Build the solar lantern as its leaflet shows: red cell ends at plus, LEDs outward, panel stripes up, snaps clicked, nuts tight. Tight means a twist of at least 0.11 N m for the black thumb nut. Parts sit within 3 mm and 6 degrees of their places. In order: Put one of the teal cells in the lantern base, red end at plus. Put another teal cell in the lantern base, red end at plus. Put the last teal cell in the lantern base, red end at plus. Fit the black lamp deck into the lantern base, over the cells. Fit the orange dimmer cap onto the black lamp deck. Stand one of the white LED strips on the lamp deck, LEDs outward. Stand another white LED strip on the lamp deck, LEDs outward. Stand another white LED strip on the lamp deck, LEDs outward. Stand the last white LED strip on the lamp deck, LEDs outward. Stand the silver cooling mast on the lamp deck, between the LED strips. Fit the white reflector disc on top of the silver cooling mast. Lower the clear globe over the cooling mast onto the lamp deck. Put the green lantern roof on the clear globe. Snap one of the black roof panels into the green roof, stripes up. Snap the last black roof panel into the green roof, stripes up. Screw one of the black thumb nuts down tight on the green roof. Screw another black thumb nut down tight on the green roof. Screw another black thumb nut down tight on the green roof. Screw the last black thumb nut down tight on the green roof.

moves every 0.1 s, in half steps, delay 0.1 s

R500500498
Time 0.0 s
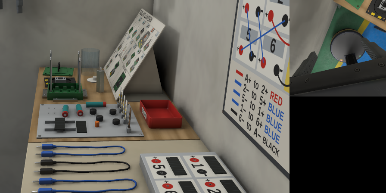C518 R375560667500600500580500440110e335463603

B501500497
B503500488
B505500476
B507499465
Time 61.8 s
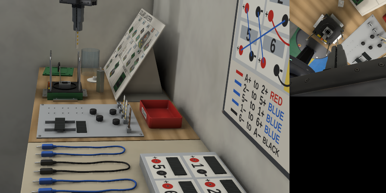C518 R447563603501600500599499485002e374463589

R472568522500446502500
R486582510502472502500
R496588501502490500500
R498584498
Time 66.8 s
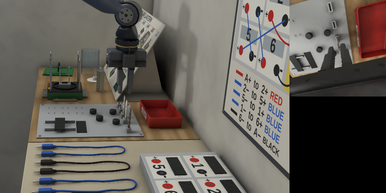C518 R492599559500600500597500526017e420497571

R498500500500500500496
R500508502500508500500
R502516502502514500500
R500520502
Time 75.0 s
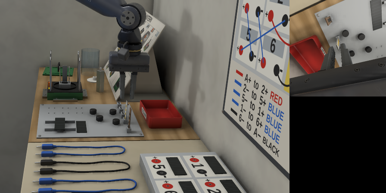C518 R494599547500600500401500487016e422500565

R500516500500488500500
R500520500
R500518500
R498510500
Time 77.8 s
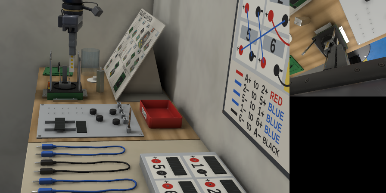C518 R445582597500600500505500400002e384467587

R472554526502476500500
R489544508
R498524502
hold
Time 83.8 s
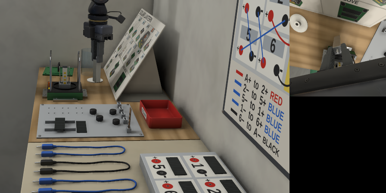C518 R463589618501600500564500423019e401479599

R412424452500552502500
R412430452500552502500
R420442456500548502500
R444478467500532500500
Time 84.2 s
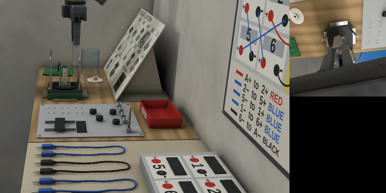C518 R445573608500600500532500405019e381466592

R470512483500516500500
R489520494500506502500
hold
hold
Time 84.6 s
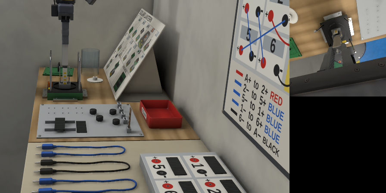C518 R439574605500600500520500402019e374463589

hold
R498512502500502500500
R497528504
R499546504
R500556502
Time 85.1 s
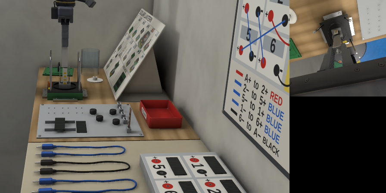C518 R439578606500600500519500402019e378465590

R500554500
R500542498
R498522498
hold
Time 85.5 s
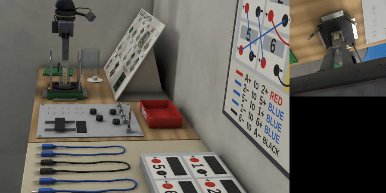C518 R439589606499600500519500402019e384467592

hold
hold
R500500500
R500504500
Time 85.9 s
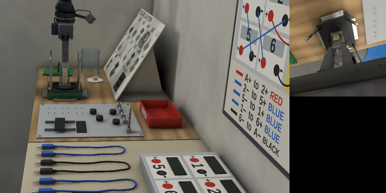C518 R439589606500600500519500402019e384467592

R498508500
R498510498
R498510498
R500510498
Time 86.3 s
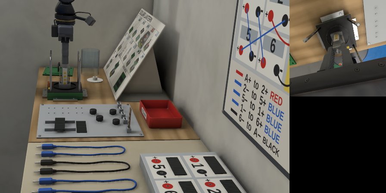C518 R439592606500600500519500402019e386468592

R500510500
R500510500
R498508500
hold
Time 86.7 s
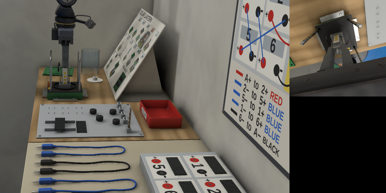C518 R439594606500600500519500402019e388469593

hold
R500500498500500500510
R500500498500500500507
hold
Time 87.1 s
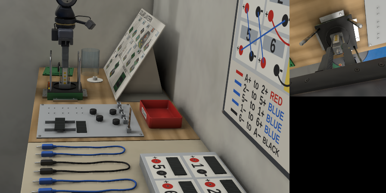C518 R439594606500600500519500402028e388469593

R498498500
hold
hold
R500474498
R502448502500502500500
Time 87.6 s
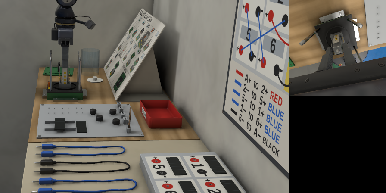C518 R439592606500600500519500402026e386468593

R507430521500512500500
R517428545500522500506
R531452574500536500500
R540484595502548500500
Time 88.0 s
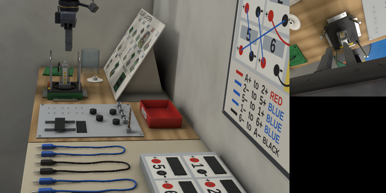C518 R443579615500600500503500400032e381466594

R545506606502552500500
R543510604500552500500
R541518601500550500500
R540528595502548500500
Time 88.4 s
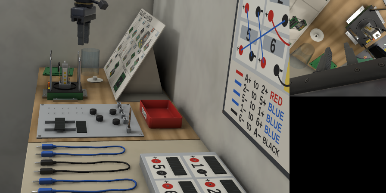C518 R452581638499600499465499406032e391474606

R534546582502542498500
R529564565502534498500
R520576543502522498500
R512582526502514498500
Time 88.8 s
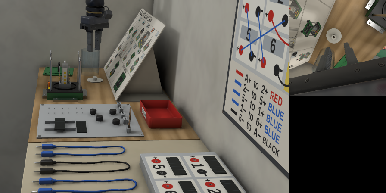C518 R459594653499600500443499418032e401485616

R504582513
R500576502500502500500
R498564498
R500544498
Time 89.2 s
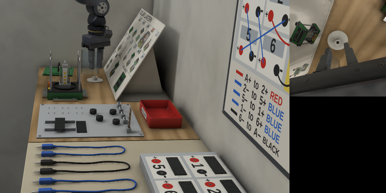C518 R460609654499600499440499420032e406492621

R498522498
R498506498
hold
hold
R499508496502500498496
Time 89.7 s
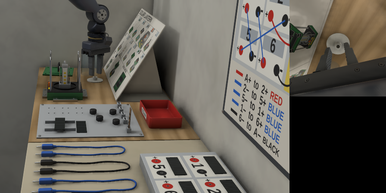C518 R460613655500600500440499420032e409495622

R499520496
R498522498
R498518500
hold
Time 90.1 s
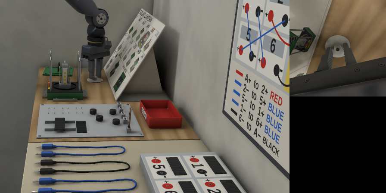C518 R460618654500600500440500420028e410498623

R498502498
R498498498500500500472
hold
hold
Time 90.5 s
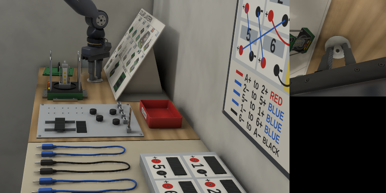C518 R459618654500600500440500420022e410498623

hold
hold
hold
R498472498
R498442498
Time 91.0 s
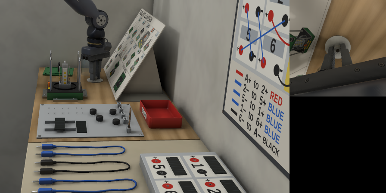C518 R459618654500600500440500420017e409497622

R497412493
R494396485
R485388467
R476398446
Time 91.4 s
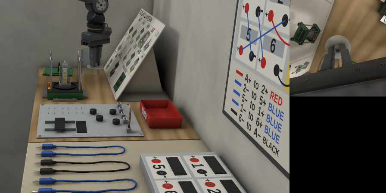C518 R459598652500600501440501420017e401484616

R467416424
R459436407
R455454396
R454468390
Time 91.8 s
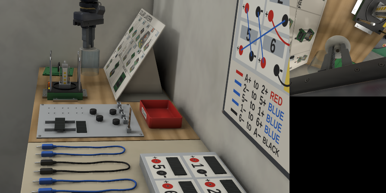C518 R453583638500600501440501420017e392474606

R452474388
R452480390
R459506409
R470536431
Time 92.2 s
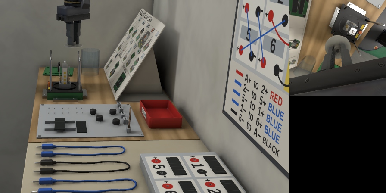C518 R443577615500600501440501420017e379465593

R486550461
R494544485
R498526498498500500500
hold
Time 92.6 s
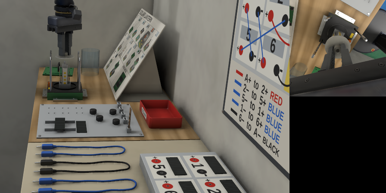C518 R438586606500600500440500420017e382466591

hold
hold
R500502500
R500506500
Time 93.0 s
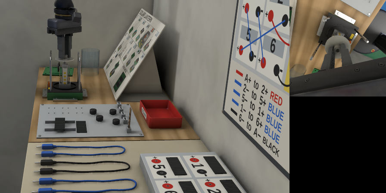C518 R438587606500600500440500420017e382466591

R500510500
R500510500
R500510500
R500510498
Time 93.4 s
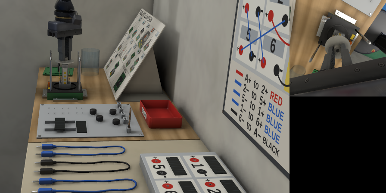C518 R439589606500600500440500420017e384467592

R500510498
R500508500
R498502500
hold
